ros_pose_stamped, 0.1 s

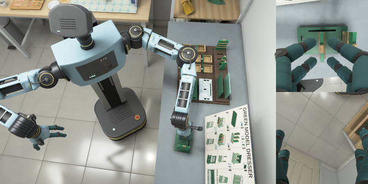R 315 -355 338, 0 0 -100, 0 100 0, 112, tips 19 -66 131, 19 66 131, -19 66 131, -19 -66 131. L 568 268 159, 17 22 -96, 75 -66 -2, 17, tips 19 16 131, 19 -17 131, -19 -17 131, -19 16 131. Base. Camera 711 -11 1261, -40 13 -91, 45 89 -7
right_pose: {position: {x: 0.3147, y: -0.3552, z: 0.3379}, orientation: {x: 0.000, y: -1.000, z: -0.001, w: 0.001}}
right_gripper: {position: 0.1117}
right_thumb: {thumb_x: 0.0186, thumb_y: -0.0658, thumb_z: 0.1312}
right_index: {index_x: 0.0186, index_y: 0.0657, index_z: 0.1312}
right_middle: {middle_x: -0.0186, middle_y: 0.0657, middle_z: 0.1312}
right_ring: {ring_x: -0.0186, ring_y: -0.0657, ring_z: 0.1312}
left_pose: {position: {x: 0.5678, y: 0.2685, z: 0.1590}, orientation: {x: -0.903, y: -0.407, z: -0.123, w: 0.065}}
left_gripper: {position: 0.0165}
left_thumb: {thumb_x: 0.0187, thumb_y: 0.0162, thumb_z: 0.1312}
left_index: {index_x: 0.0186, index_y: -0.0165, index_z: 0.1307}
left_middle: {middle_x: -0.0186, middle_y: -0.0165, middle_z: 0.1308}
left_ring: {ring_x: -0.0186, ring_y: 0.0164, ring_z: 0.1314}
base: {forward: 0.0000, left: 0.0000, turn_left: 0.000}

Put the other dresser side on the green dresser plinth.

right_pose: {position: {x: 0.3149, y: -0.3551, z: 0.3379}, orientation: {x: 0.000, y: -1.000, z: 0.000, w: 0.001}}
left_pose: {position: {x: 0.5681, y: 0.2683, z: 0.1658}, orientation: {x: -0.903, y: -0.408, z: -0.121, w: 0.066}}
left_thumb: {thumb_x: 0.0187, thumb_y: 0.0161, thumb_z: 0.1313}
left_index: {index_x: 0.0186, index_y: -0.0161, index_z: 0.1306}
left_middle: {middle_x: -0.0186, middle_y: -0.0159, middle_z: 0.1307}
left_ring: {ring_x: -0.0186, ring_y: 0.0163, ring_z: 0.1314}
base: {forward: 0.0000, left: -0.0001, turn_left: 0.000}
